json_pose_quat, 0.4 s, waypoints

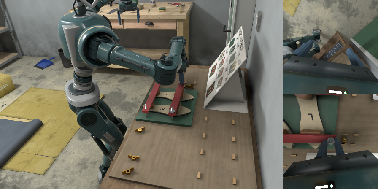R 444 -224 91, 8 -3 -100, 37 93 0, 24. L 347 322 286, 0 1 -100, 99 -12 -1, 110. Base. Camera -94 -1243 730, 25 81 -53, 94 -34 -8
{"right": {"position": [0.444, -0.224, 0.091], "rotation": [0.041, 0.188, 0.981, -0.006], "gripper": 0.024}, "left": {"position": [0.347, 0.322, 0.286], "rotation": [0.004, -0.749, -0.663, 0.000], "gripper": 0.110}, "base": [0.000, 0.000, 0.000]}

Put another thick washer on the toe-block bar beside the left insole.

{"right": {"position": [0.444, -0.224, 0.087], "gripper": 0.014}}
